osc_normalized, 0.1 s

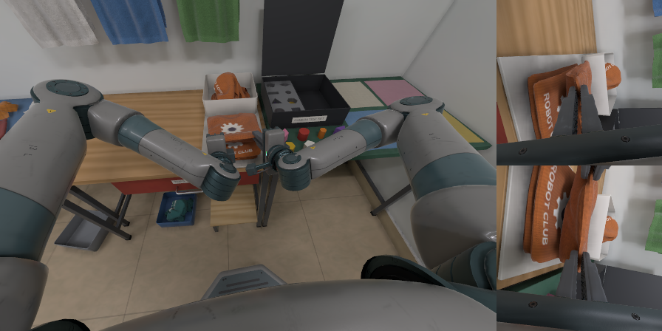R 582 -119 110, 92 15 -38, 38 -1 92, 7. L 585 22 109, 92 4 -38, 38 -1 92, 7. Base. Camera 129 -13 536, 60 -10 -79, -17 -99 0

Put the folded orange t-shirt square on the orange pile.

[-0.020, 0.002, -0.036, -0.004, -0.012, 0.012, 0.89, -0.018, 0.004, -0.036, 0.000, -0.019, 0.000, 0.93, 0.000, 0.000, 0.000]
